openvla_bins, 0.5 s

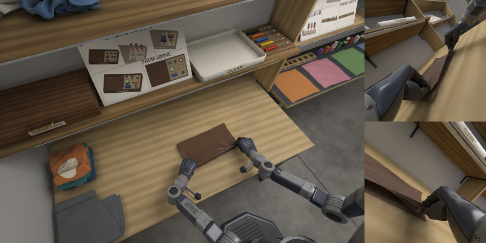R 322 133 1147, -20 1 98, -31 -95 -6, 0, tips 14 47 124, 23 55 127, 4 50 125, -12 47 122, -28 49 109. L 68 240 1079, 25 2 97, -34 94 7, 0, tips 11 -46 123, 21 -47 125, 2 -52 128, -13 -47 121, -28 -49 109. Base. Camera 1063, -1 -55 -84

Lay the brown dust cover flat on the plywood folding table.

131 134 125 128 128 128 0 128 128 128 128 128 128 128 128 128 128 128 128 128 128 128 128 129 128 128 128 128 0 128 128 128 128 128 128 128 128 128 128 128 128 128 128 128 128 128 128
